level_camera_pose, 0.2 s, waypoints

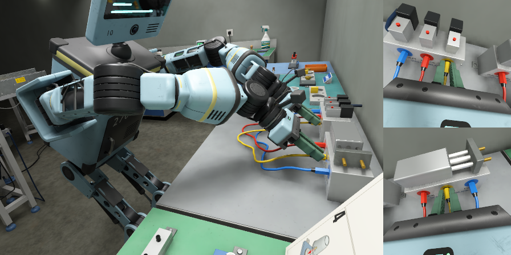R 271 314 483, 70 63 -33, -42 -1 -91, 13. L 357 314 674, 72 62 -31, -39 0 -92, 13. Base. Camera 374, -4 41 91, 99 11 0
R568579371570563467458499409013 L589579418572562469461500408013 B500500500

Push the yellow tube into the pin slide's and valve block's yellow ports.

R571579369572561467459499409000 L593579417573560468460499408000 B501500500
